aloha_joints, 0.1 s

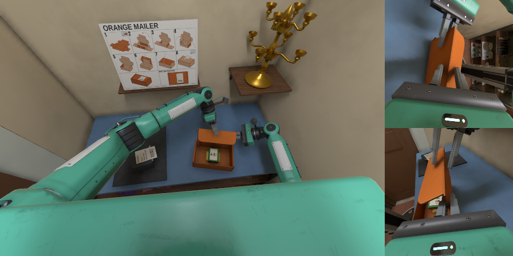R joints 2 22 3 90 84 -83 -85, 510 -244 1016, 17 87 -46, 98 -18 3, 8. L joints 55 -4 -70 59 84 -88 -41, 523 -166 1071, -46 -33 -82, -89 20 41, 30. Torso joints 923. Base. Head -5 56. Camera 125 -8 1702, 56 -5 -83, -8 -100 0
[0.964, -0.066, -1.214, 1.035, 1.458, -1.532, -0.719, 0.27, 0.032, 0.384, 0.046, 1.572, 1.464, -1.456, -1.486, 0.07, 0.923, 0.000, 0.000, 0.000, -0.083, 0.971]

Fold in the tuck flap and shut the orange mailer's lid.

[0.959, -0.066, -1.222, 1.030, 1.446, -1.522, -0.724, 0.27, 0.036, 0.387, 0.049, 1.570, 1.467, -1.459, -1.469, 0.43, 0.922, 0.000, 0.000, 0.000, -0.084, 0.971]
